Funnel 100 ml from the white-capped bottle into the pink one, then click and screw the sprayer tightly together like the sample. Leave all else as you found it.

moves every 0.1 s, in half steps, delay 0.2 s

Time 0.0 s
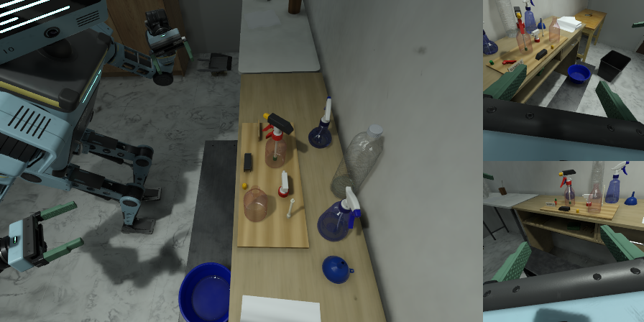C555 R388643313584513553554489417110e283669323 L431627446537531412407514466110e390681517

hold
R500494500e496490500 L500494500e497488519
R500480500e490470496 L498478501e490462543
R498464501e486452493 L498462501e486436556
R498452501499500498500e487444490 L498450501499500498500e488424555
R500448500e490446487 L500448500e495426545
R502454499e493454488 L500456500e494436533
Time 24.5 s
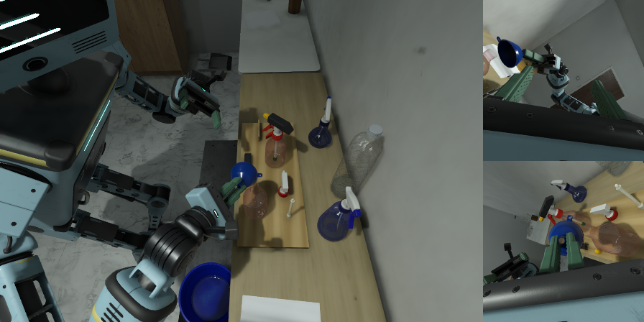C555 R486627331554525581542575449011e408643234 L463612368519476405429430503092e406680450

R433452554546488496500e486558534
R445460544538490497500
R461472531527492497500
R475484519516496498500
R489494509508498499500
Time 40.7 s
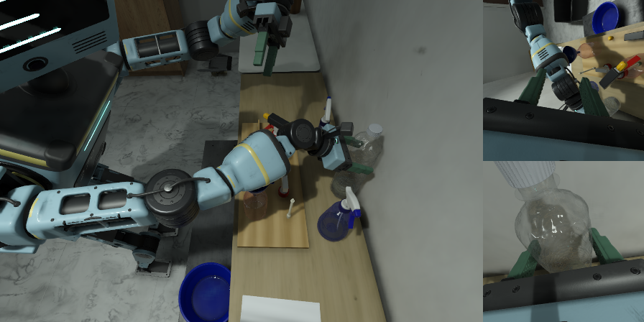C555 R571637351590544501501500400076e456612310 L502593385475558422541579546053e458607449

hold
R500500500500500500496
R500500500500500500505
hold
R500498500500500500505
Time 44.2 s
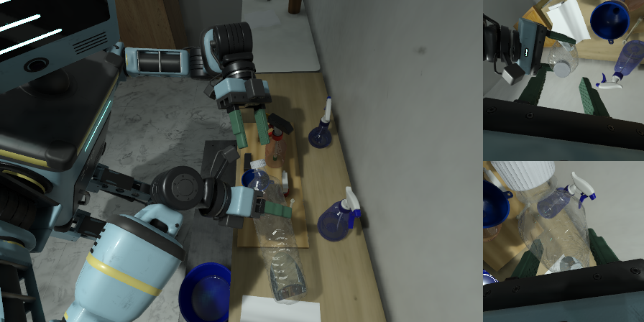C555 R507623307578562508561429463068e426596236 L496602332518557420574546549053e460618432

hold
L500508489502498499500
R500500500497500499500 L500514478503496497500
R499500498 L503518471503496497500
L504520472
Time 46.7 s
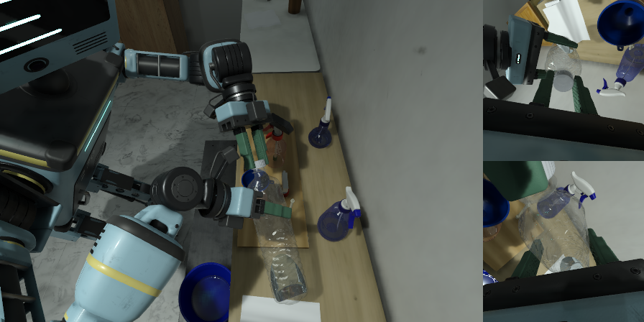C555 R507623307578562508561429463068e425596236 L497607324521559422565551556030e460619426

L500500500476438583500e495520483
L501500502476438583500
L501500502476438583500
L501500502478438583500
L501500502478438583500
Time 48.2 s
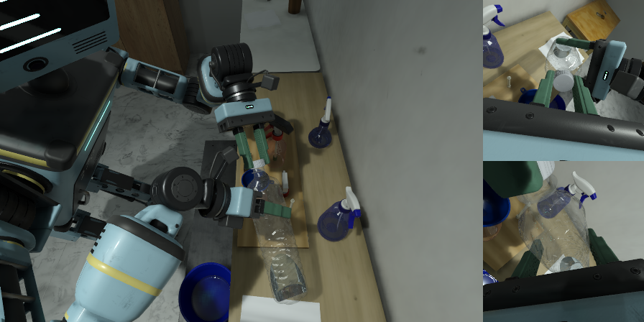C555 R507624307578562508560429464068e426596236 L497607324521558421421463451030e455632411

L497502499478442583500e490508476
L496500500479444580500e495502489
L496500502478444578500e501498497
L498500501478444578500e500500496
L498500501479444580500e503496501
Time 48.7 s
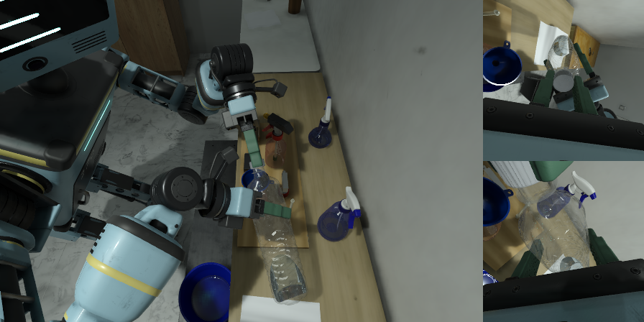C555 R507624307578562508560429464068e425596236 L497607325522558421502419441030e452635404

L497500499479444580500e500496500
L497500499477442581500e501498502
L497500499477442581500
L498500501477444581500e498500496
L498500501482458561512
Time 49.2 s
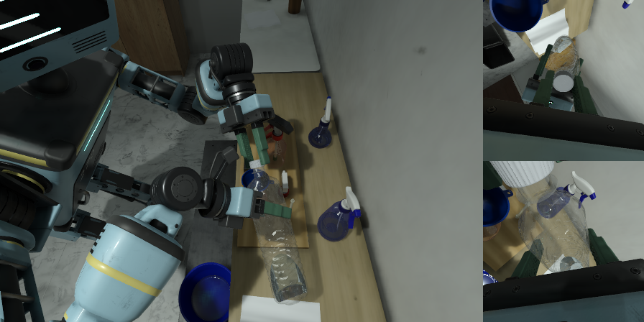C555 R507623307578562508560429464068e425596236 L497607325522558421579442479030e452635404

L498500501491480532500
hold
L499498498500500500500
L500500500506512482500
L500500500512534452500
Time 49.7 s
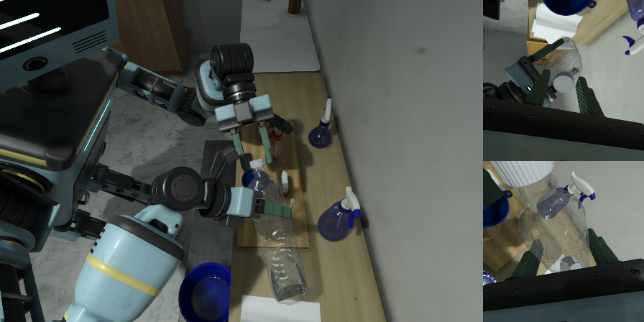C555 R507623307578562508560429463068e425596236 L497607325521558421598482512042e452635403

L501498502519552431500
L501498502522556424500
L500500500522556424500
L500500500521556424500
L500500500522558422500
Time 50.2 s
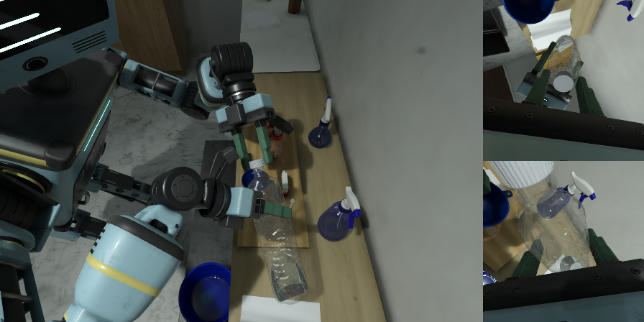C555 R507623307578562508560429463068e425596236 L497607325521558422578442478042e454633408

L501500502522558422500
L498498501522558424500
L498500501521556426500
L500500500522556424500e505488517
L500500500522556424500
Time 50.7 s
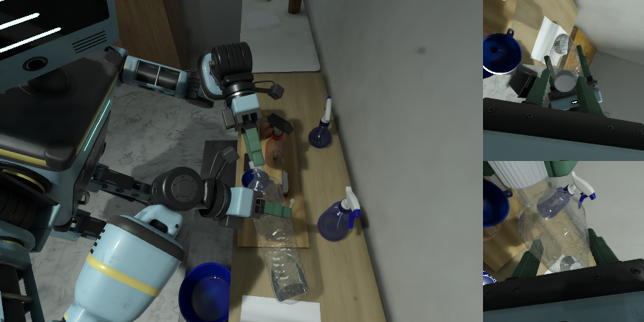C555 R507623307578562508560429463068e425596236 L497607325521558422502419441042e457629416

L500498500522558424500
L500498500521558424500
L500500500521556424500
L501500502522556422500
L500500500517544441500
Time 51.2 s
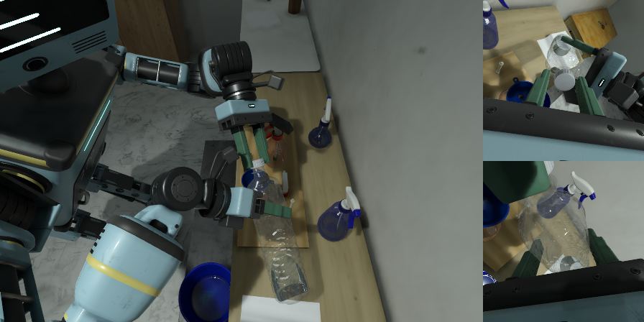C555 R507623307578562508560429463068e425596236 L497607325521558422425459449042e459624421

L500500500508522473500
L500500500501506493500
hold
L500500500500500500460
L500498500500500500460
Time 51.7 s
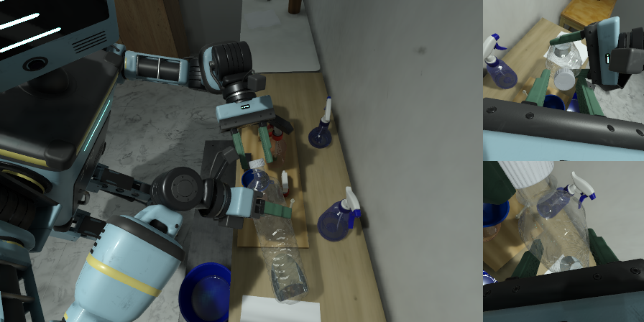C555 R507623307578562508560429463068e425596236 L497607325521558421403500474042e459622424

L500498500500500500461
hold
L500500500494486518500
L498500501487464547500
L498500501481450569500e496518480
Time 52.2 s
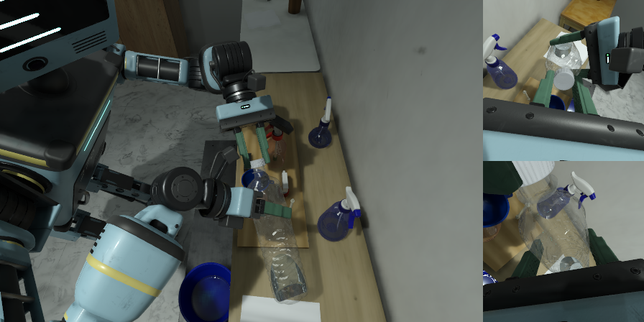C555 R507623307578562508560429463068e425596236 L497607325521558421403500474030e459622424

L500500500478444576500
L500500500478444576500
R500498500 L501500502478442578500
L501500502480444577500
L500500500480444577500
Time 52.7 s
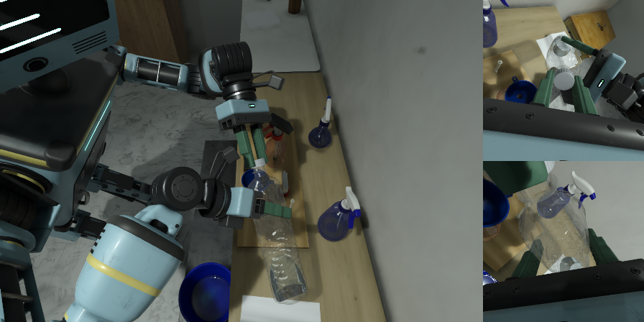C555 R507623307578562508560429463068e426596236 L497607325521558421439445443030e458626420

L500502500480442577500
L498502501479442576500
L499502503479444576500e490518472
L501502502480444577500
L500502500479442580500
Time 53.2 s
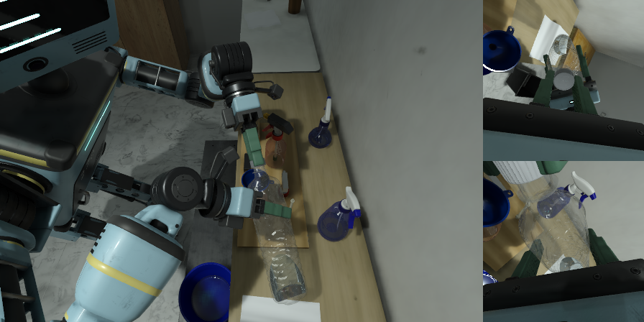C555 R507623307578562508560429464068e426596236 L497606325521558421523418447030e457630415

L500502500480444577500
L498502501480444577500
L498502501480444577500
L498502501484456561500
L498502501493478529500
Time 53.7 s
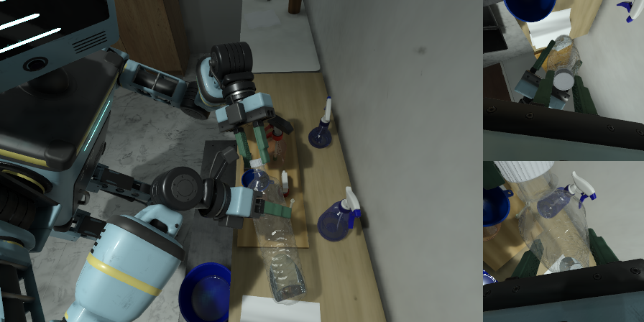C555 R507623307578562508560429464068e426596236 L497606325521558421589455491030e454634407

hold
hold
L499500503
L498498505
hold
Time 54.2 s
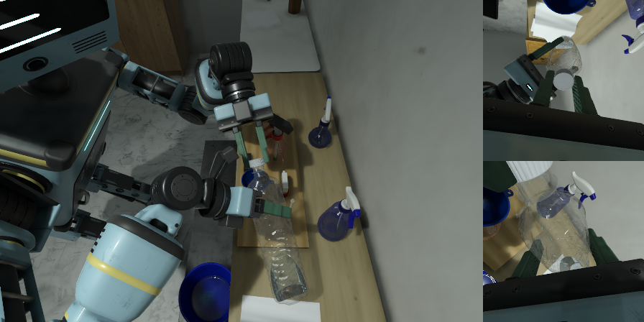C555 R507623307578562508560428465068e426596236 L497606325522558421597481513030e452635404

hold
hold
L496492510
L494486522
L489478537502504495500
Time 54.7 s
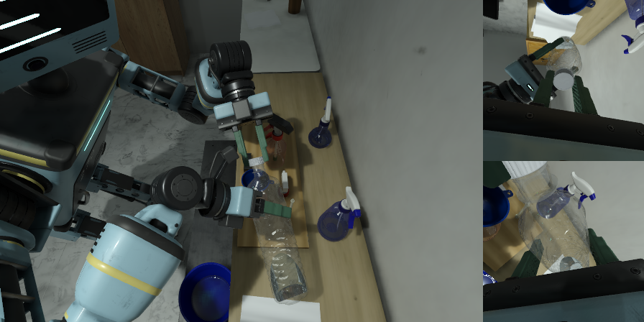C555 R507623307578562508560428464068e426596236 L497606326521558421597481512030e453635404

L484476545503510486500
L483488548508520466500e504512535
R498500501498500501500 L483508544513532447500e499526544
R500502500496500500500 L485520541514538436500
R501508497489500500500 L482522540517540430500
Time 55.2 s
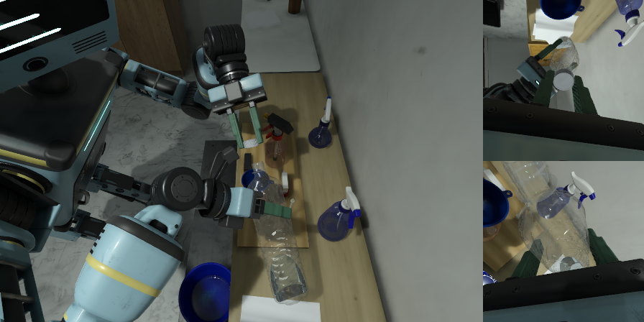C555 R507623307578562508560429463068e425596236 L494602335523558421595468504030e454635410

R500518496481502501500 L482524540518540430500
R500522494477502501500 L482526540520540429500
R500522494471502499500 L483524542522538428500
R500520494471502499500 L482526540522538428500
R500512496472500496500 L487538536523538430500
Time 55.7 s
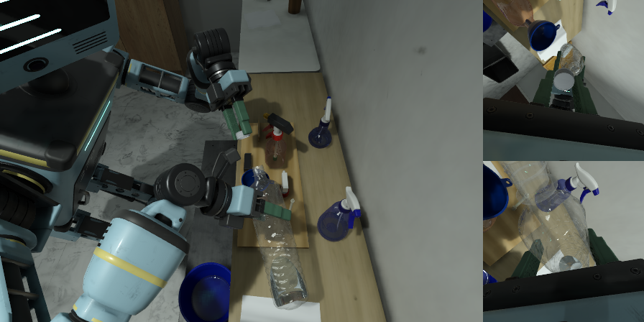C555 R507626306578563500560425471068e428596238 L489608346530553420552421467030e452644427

R500506496474500495500 L489552531524536427500
R500500496476500495500 L494572522525534429500
R500498496476500495500 L498590516527534428500
R500496496479500496500 L500602511527532428500
R501496497483500496500 L501606508527530430500
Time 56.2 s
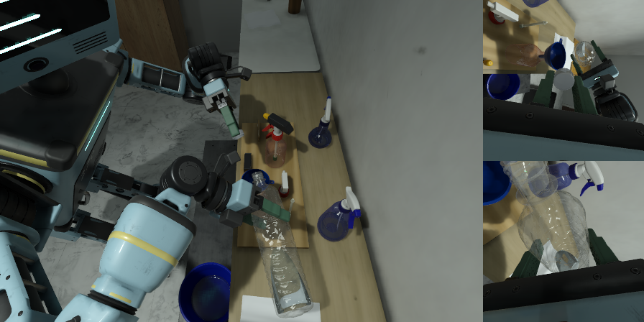C555 R507630304580559485558419490068e432595242 L486620355536547420480420444030e444652446

R501498497488500496500 L503608507530530431500
Re502488504 L503610507530528431500
R500500500496500500500 L503598507526526437500
L500582506524522447500
L502556504517514463500
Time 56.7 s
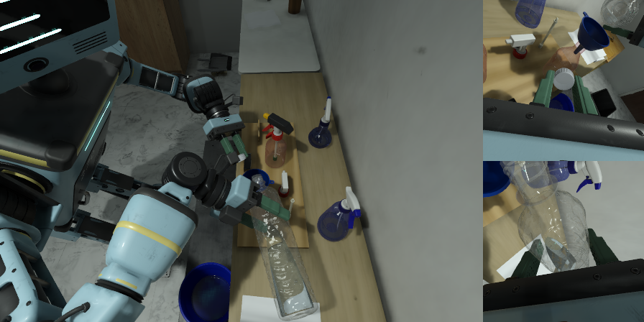C555 R507629303581554477555417501067e434593245 L487649357543541419425467443030e429662460

L501536502510508476500
L500516500504504490500
hold
L500500500
L500500500500500500500
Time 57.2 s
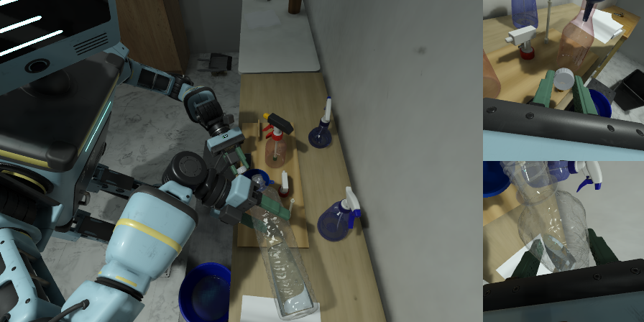C555 R507629303581554477556417502067e434592245 L487663358545538419413500451030e423664465

hold
R500500500499498498500
R502500499
R502500499497498499500
R500498500495498498500
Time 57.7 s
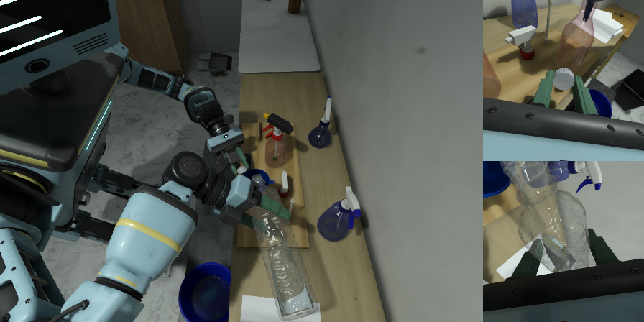C555 R507629304581553477555417502067e434592245 L487663358545538419413500451030e423664465

R500498500495500498500
R500498500495500498500
R500498500495500498500
R500500500495500498500
R500500500496500500500
